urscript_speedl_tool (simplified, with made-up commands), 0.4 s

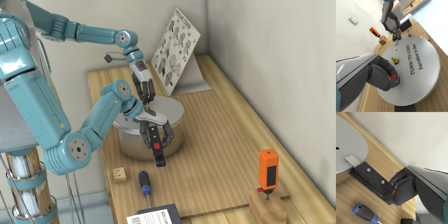R -96 836 1389, 0 100 0, 99 0 15, 27, tips 16 24 125, 21 65 125, 4 66 125. L -146 827 1692, -1 100 1, -59 -2 80, 12, tips 17 -34 124, 23 -60 124, 6 -61 124. Base. Camera 994, -3 46 88, 100 7 0

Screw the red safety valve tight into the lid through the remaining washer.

right: speedl(in_tool([0.000, 0.000, 0.000, 0.00, 0.00, 0.00]), a=5)
right: rq_move(224)
right: set_thumb([0.000, 0.000, 0.000])
right: set_index([0.000, 0.000, 0.000])
right: set_middle([0.000, 0.000, 0.000])
left: speedl(in_tool([-0.001, 0.001, 0.000, 0.00, 0.00, 1.58]), a=5)
left: rq_move(254)
left: set_thumb([0.003, 0.020, 0.006])
left: set_index([0.000, -0.006, 0.002])
left: set_middle([-0.001, -0.008, 0.003])
set_base([0.000, 0.000, 0.000])
